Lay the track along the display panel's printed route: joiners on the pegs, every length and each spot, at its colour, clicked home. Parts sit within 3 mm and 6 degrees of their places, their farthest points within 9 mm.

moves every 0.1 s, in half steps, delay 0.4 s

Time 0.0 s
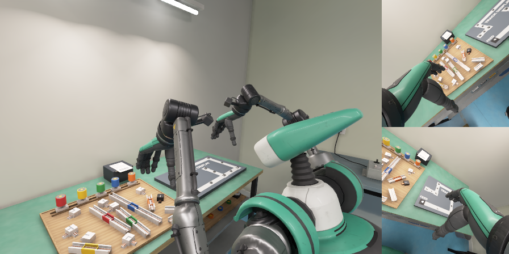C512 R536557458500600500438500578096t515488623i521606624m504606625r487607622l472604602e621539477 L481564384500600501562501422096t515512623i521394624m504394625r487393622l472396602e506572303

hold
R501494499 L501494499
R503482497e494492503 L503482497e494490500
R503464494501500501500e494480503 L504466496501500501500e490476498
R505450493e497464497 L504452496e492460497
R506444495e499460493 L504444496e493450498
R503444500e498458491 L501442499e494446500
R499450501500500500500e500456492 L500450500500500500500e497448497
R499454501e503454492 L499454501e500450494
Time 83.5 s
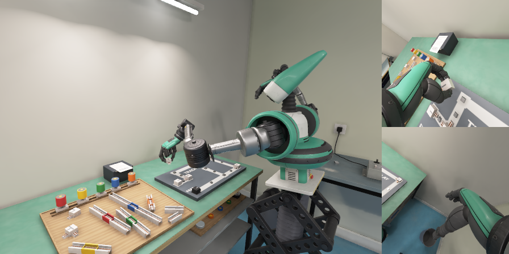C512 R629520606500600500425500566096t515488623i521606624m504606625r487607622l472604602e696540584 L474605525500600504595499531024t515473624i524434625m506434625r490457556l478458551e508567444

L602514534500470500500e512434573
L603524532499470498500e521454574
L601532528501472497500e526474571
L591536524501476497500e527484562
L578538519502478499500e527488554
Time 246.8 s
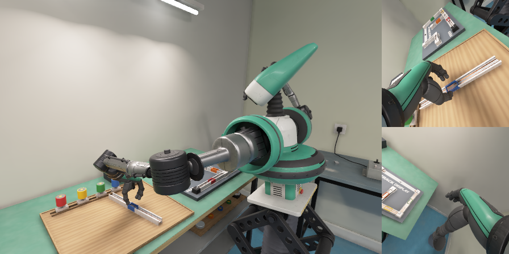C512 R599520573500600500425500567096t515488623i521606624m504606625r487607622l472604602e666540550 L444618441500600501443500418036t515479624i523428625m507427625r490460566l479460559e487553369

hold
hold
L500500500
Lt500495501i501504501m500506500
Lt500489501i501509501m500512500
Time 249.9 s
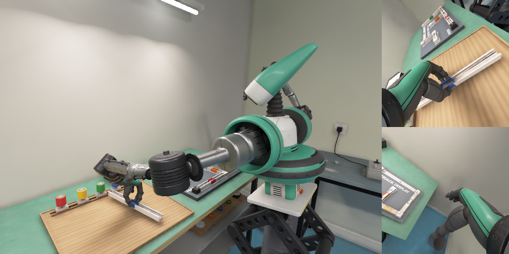C512 R599520573500600500425500567096t515488623i521606624m504606625r487607622l472604602e666540550 L444620441500600501443500418018t515469624i523436625m505436625r490457556l478458551e487554370

L524452546498484501500
L535462566496478502500
L544470581496472502500e492488508
L551482591496468502500e490492513
L553488597497466503500
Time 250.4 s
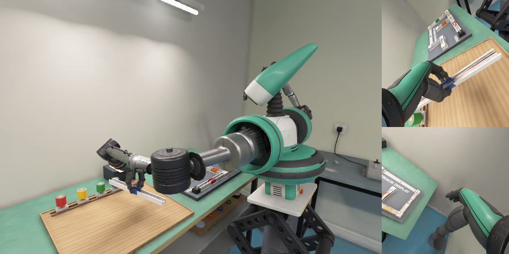C512 R599520573500600500425500567096t515488623i521606624m504606625r487607622l472604602e666540550 L446606446499600500447500415018t515469624i523436625m506436625r490457556l478458551e488552368

L556498600496464502500
L555496601498464501500
L555498601498464501500
L555498601496464502500
L556500600496464502500t501474490m500514494
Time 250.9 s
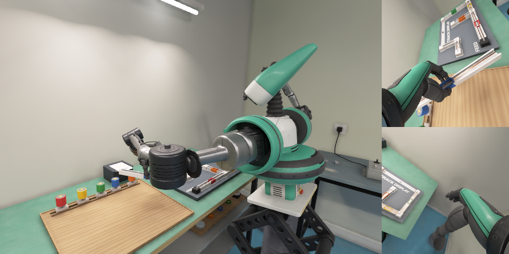C512 R599520573500600500425500567096t515488623i521606624m504606625r487607622l472604602e666540551 L457601467498600496471496404018t514469624i523436625m506436625r490457556l478458551e486550371

L555500601496464502500
L554498599496464502500e475500594
L554498599496464502500e480496605
L555498601496464500500e488496612
L555500601496464500500t502475490e496498617
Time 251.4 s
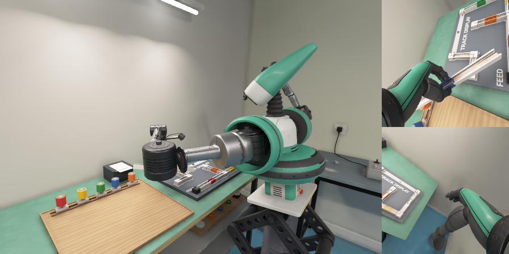C512 R599520573500600500425500567096t515488623i521606624m504606625r487607622l472604602e666540551 L471601492499600493501493400018t514469624i523436625m506436625r490457556l478458551e479553386

L553498601496464500500e507496621
L554502599496464500500e517498624
L554506599496464500500e528500625
L554514599498464501500e540502622
L552520600498466501500e554504618
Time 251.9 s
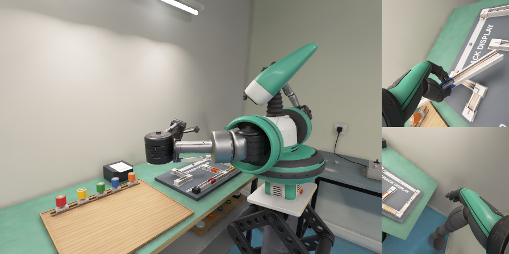C512 R599520573500600500425500567096t515488623i521606624m504606625r487607622l472604602e666540550 L485600517503599488531488406018t514469624i523436625m507436625r490457556l478458551e475552413

L550528596497466499500e563508614
L546534587497470499500e567512600
L539538575497474499500e566516582
L528532555500480500500e556512563
L521528539500484500500
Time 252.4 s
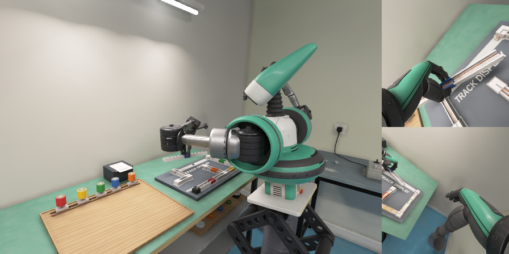C512 R599520573500600500425500567096t515488623i521606624m504606625r487607622l472604602e666540550 L499604543508599486558484420018t514469624i523436625m507436625r490457556l478458551e483552444

L511518521
L504510509500496500500
L499506503
hold
hold
